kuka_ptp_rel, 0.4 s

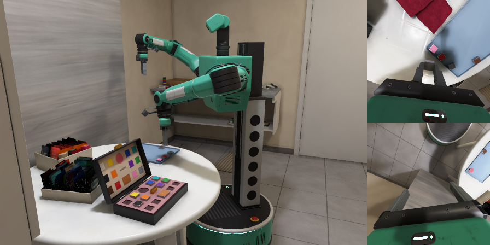R joints 140 63 -117 114 -63 98 -132, 467 -339 1107, 0 0 -100, 0 100 0, 110. L joints 102 62 -116 127 -95 74 57, 447 284 831, 0 0 -100, -13 -99 0, 25. Torso joints 552. Base. Camera 665 1563 1258, -23 -94 -25, -97 24 -1

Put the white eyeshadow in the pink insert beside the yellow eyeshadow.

R: PTP_REL {A1 -0.10, A2 -0.01, A3 -0.05, A4 0.02, A5 -0.08, A6 -0.11, A7 -0.01}
L: PTP_REL {A1 2.84, A2 10.77, A3 -0.87, A4 -6.83, A5 2.17, A6 2.31, A7 -3.74}
L: GRIP(20.3)
SET_torso({t1 0.9})
